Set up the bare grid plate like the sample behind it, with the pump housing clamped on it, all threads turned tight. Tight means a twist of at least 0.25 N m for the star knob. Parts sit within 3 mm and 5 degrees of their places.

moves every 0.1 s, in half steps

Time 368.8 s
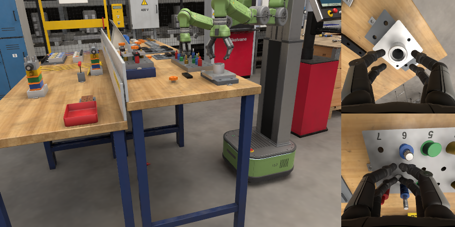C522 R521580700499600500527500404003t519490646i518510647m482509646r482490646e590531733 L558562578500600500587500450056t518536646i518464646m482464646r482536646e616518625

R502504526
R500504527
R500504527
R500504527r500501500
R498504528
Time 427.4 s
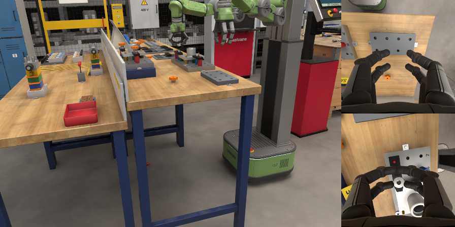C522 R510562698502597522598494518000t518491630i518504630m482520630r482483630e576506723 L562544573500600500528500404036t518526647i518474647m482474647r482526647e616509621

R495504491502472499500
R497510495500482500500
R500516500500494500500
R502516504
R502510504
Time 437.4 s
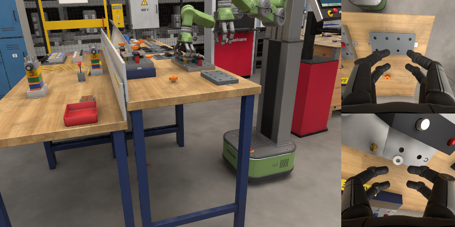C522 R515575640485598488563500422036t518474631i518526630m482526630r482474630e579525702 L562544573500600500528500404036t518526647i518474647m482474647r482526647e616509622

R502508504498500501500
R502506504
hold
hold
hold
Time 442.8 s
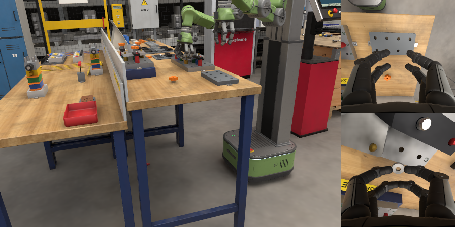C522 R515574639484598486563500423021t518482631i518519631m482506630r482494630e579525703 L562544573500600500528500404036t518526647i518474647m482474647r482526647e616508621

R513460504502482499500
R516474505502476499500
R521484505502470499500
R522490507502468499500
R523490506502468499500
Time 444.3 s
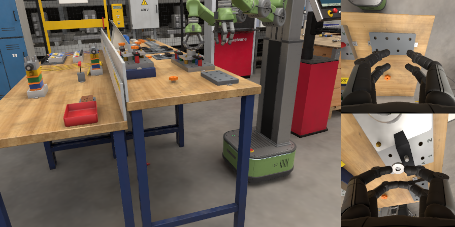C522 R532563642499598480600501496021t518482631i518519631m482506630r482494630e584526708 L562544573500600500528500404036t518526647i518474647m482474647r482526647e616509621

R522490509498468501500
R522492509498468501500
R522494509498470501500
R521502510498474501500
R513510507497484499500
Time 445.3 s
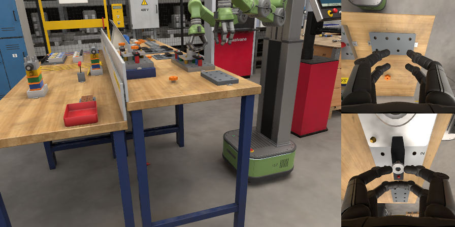C522 R538565644504597478596502527021t518482631i518519631m482506630r482494630e587528711 L562544573500600500528500404036t518526647i518474647m482474647r482526647e615509621

hold
R501500502
hold
hold
R502498504
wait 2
R502500504
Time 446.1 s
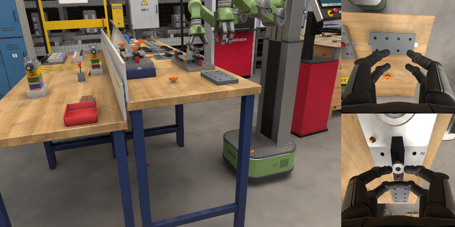C522 R538566644504597478596502527021t518482631i518519631m482506630r482494630e587528711 L562544573500600500528500404036t518526647i518474647m482474647r482526647e616509621

R501502502499500498500
R499504503
R499506503
R502508504t500507497i500488494
R504510503
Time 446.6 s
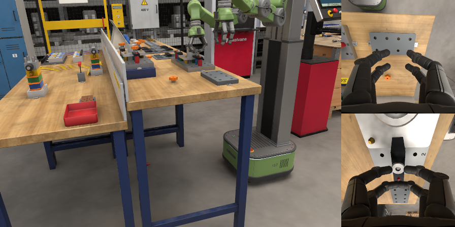C522 R538568644505597478596501527021t518482632i518519631m482506630r482494630e587529711 L562544573500600500528500404036t518526647i518474647m482474647r482526647e616509621

R504510503
R502510504t500505497i500492495m500493496r500507496
R501508502t500502499i500497499m500498499r500502499
R500510504t500499500i500501501m500501500r500499500
Ri500502501
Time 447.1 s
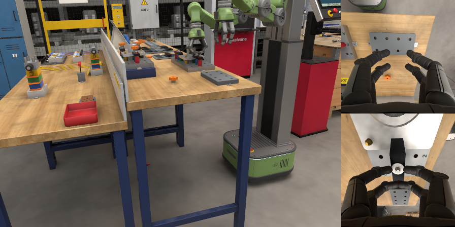C522 R538570644505597478596501527021t518481632i518518631m482507631r482493631e587530711 L562544573500600500528500404036t518526647i518474647m482474647r482526647e615509621

Rt500497500i500503500m500502500r500498500e492518493
R503498501t500495500i500507500m500510500r500490500
Rt500491500i500511500m500517500r500483500
Ri500510500m500517500r500483500
Rt500497500i500505500r500489500
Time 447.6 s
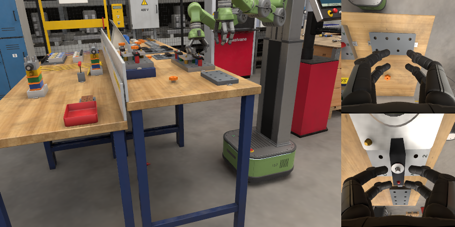C522 R538571644505597478596501527041t518472632i518530631m482523631r482477631e587531711 L562544573500600500528500404036t518526647i518474647m482474647r482526647e616509621

Ri500500499
Rt500501499i500497500
Ri500497500
R502494504 L503500505
R502472504 L505508518
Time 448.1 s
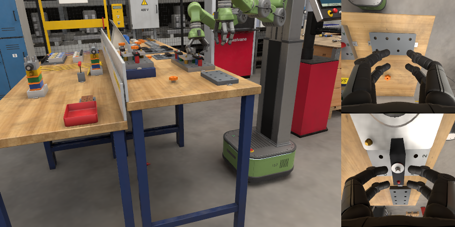C522 R538570644505597478596501527038t518473631i518527631m482526631r482474631e587531711 L562544574500600500528500404036t518526647i518474647m482474647r482526647e616509622

R500448504e488482490 L506518533e514510522
R498426510500502500500 L506524542
R492418520501508497500i500499500m500499500r500501500 L507526544
R480432544504520495500t500501500 L506528546
R468458568508532494500e486460525 L508528546
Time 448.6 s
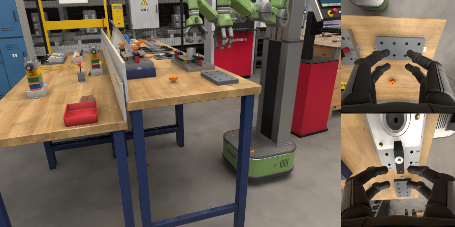C522 R534552651505598479599499517037t518473631i518526631m482526631r482474631e584523711 L563551584500600500528500404036t518526647i518474647m482474647r482526647e620514629

R460484592509544491500 L508528546500500500500
R457502610509550491500 L506528546
R458514620510554493500 L506530546
R462512623510556493500 L505526545
R469514624512556492500 L507528544e514530522
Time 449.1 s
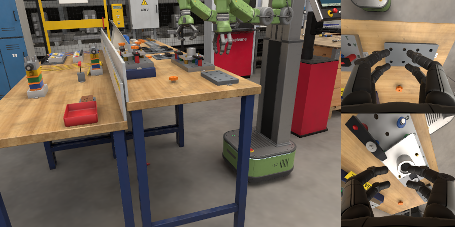C522 R523553680503599485595492469036t518474631i518526631m482526631r482474631e582522724 L564559596500600499528500404036t518526647i518474647m482474647r482526647e625520636

R476514625512556494500 L508528543
R483514625511554495500 L507526539
R488512625509554495500 L504522534
R493514627510556497500 L504514521
R499514626512556496500
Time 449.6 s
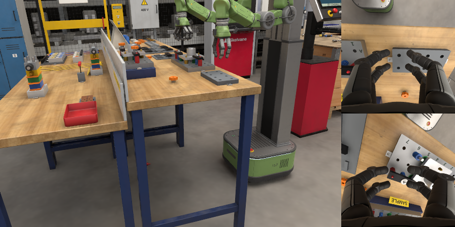C522 R519557714501600492567493426036t518474631i518526631m482526631r482474631e586524738 L565565604500600500528500404036t518526647i518474647m482474647r482526647e629526641

R505514628512556496500 L503498501
R510514625511556499500
R517514621509554500500
R521514611509550500500
R515516573507534501500
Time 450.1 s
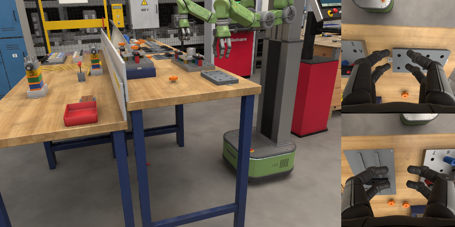C522 R522561745500600499524499403036t518474631i518526631m482526631r482474631e593526749 L565565604500600500528500404036t518526647i518474647m482474647r482526647e629525641

R508520534504514500500
R504518512502504499500
R502510504502502499500
R501506502
R504502503
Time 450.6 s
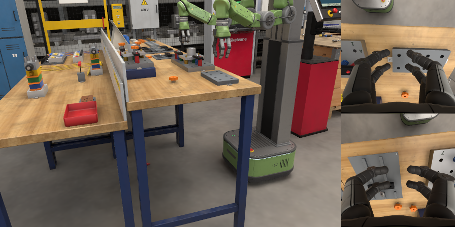C522 R522565748501600500520500402036t518474631i518526631m482526631r482474631e594529750 L565565604500600500528500404036t518526647i518474647m482474647r482526647e629525641

R504500503
hold
hold
R502500499500502500500
hold
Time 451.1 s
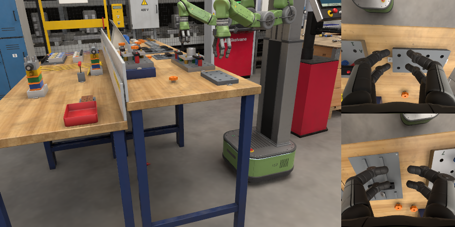C522 R523565748501600500520500402036t518474631i518526631m482526631r482474631e594529750 L565565604500600500528500404036t518526647i518474647m482474647r482526647e629525641

hold
hold
hold
B497502500
B489507500
B477513499
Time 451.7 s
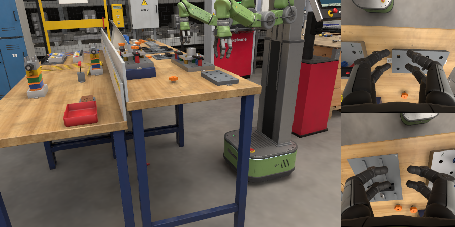C522 R525566747501600500520500402036t518474631i518526631m482526631r482474631e597529750 L567565603501600500528499404036t518526647i518474647m482474647r482526647e631525641

B466520498
B457526498
B450530499
B447531499
B447531498
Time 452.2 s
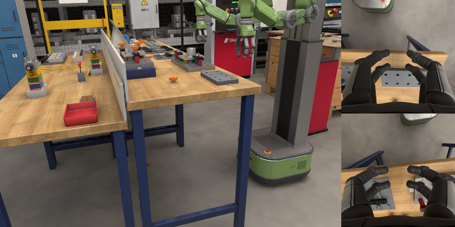C522 R555564740500600500519500402036t518474631i518526631m482526631r482474631e623529743 L597564596500600500528500404036t518526647i518474647m482474647r482526647e657525634

B451530498
B456526498
B465521499
L497500504 B475515499
B488508499
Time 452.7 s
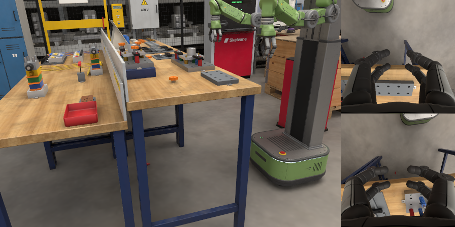C522 R577564735500600500518500402036t518474631i518526631m482526631r482474631e647530737 L618565591500600500527500404036t518526647i518474647m482474647r482526647e680526628

hold
hold
R493504504
hold
hold
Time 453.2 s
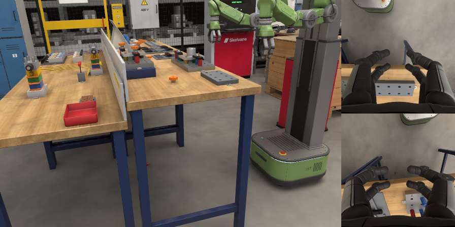C522 R575565736501600500518500402036t518474631i518526631m482526631r482474631e648529737 L616565591501600500527500404036t518526647i518474647m482474647r482526647e680526628

hold
hold
hold
hold
hold
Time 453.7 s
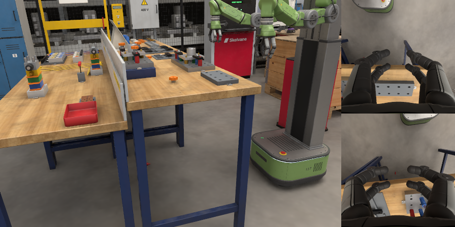C522 R576565735501600500518500402036t518474631i518526631m482526631r482474631e648529737 L617565591500600500527500404036t518526647i518474647m482474647r482526647e681526628

Rt500498502i500502502m500503502r500497502
Rt500487511i500513511m500514511r500486511
Rt500470516i500531516m500531516r500469516
Rt500462513i500539513m500539513r500461513
Rt500472505i500532505m500532505r500468505
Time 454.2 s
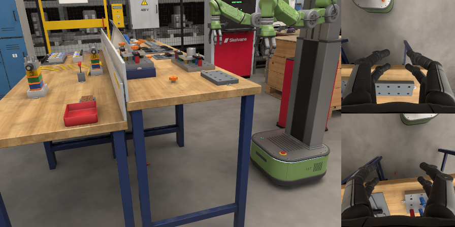C522 R576565736501600500518500402108t518438648i518562648m482562648r482438648e648529737 L617565591500600500527500404036t518526647i518474647m482474647r482526647e681525628

Rt500484500
Rt500491499i500507499m500507499r500493499
Rt500495499
Rt500497499
R503500501 L503500501
